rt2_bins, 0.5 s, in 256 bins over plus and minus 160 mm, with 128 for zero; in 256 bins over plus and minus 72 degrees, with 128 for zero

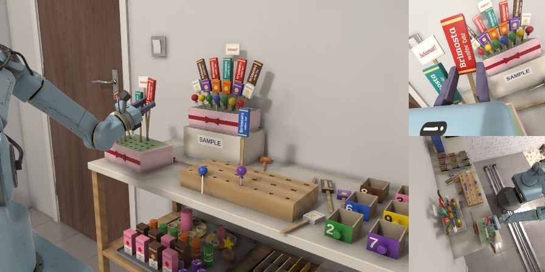R 671 277 211, 90 -18 39, -10 -97 -22, 31. Base. Camera -96 -557 391, 76 60 -25, 62 -78 1

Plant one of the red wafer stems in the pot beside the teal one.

0 128 130 117 128 128 128 164 128 128 128
